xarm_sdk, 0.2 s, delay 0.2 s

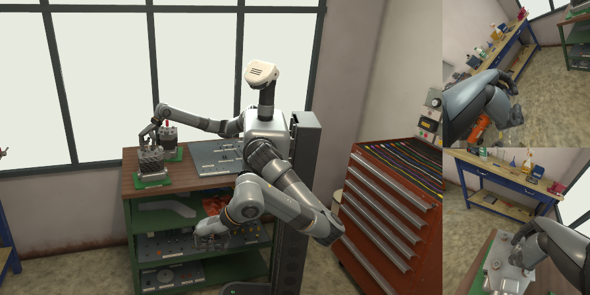R 625 -310 192, -14 26 -95, 97 21 -9, 11, tips 14 26 124, 25 64 125, 6 44 75, -13 40 66. L 216 511 284, 0 0 -100, -98 19 0, 10, tips 18 -28 107, 26 -65 109, 6 -44 75, -13 -40 67. Camera 148 1248 957, 5 -90 -43, -100 -7 2
right.set_servo_cartesian([625.0, -309.5, 191.7, -174.9, -16.7, 101.0])
right.set_gripper_position(95)
right.move_thumb(14.2, 26.5, 123.7)
right.move_index(25.0, 63.6, 124.7)
right.move_middle(5.6, 43.9, 75.1)
right.move_ring(-13.1, 40.4, 66.2)
left.set_servo_cartesian([216.4, 511.2, 284.3, 180.0, 0.2, -100.8])
left.set_gripper_position(90)
left.move_thumb(17.6, -27.8, 107.4)
left.move_index(25.6, -65.0, 109.0)
left.move_middle(5.6, -43.8, 74.6)
left.move_ring(-13.1, -40.3, 66.7)

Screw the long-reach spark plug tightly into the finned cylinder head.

right.set_servo_cartesian([625.2, -315.5, 190.9, -178.1, -5.7, 112.9])
right.set_gripper_position(79)
right.move_thumb(17.6, 28.4, 123.6)
right.move_index(25.0, 63.7, 124.8)
right.move_middle(5.6, 43.8, 74.7)
right.move_ring(-13.2, 40.4, 66.1)
left.set_servo_cartesian([215.3, 512.3, 283.9, 180.0, 0.2, -100.7])
left.set_gripper_position(91)
left.move_thumb(17.6, -27.6, 107.5)
left.move_index(25.4, -65.1, 108.7)
left.move_middle(5.6, -43.9, 74.2)
left.move_ring(-13.1, -40.2, 66.8)
